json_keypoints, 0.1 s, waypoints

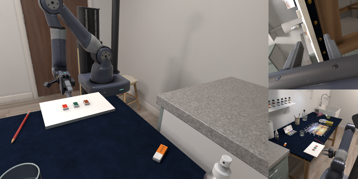R 280 -255 794, 98 0 -22, -22 0 -98, 45. Camera 998 -402 1137, -74 54 -40, 56 83 8
{"arm": {"points": [163.4, -255.1, 820.1, 287.6, -255.0, 825.3, 273.3, -255.0, 762.0]}}

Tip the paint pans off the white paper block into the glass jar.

{"arm": {"points": [166.4, -253.9, 806.0, 289.9, -253.1, 821.7, 280.4, -253.4, 756.0]}}
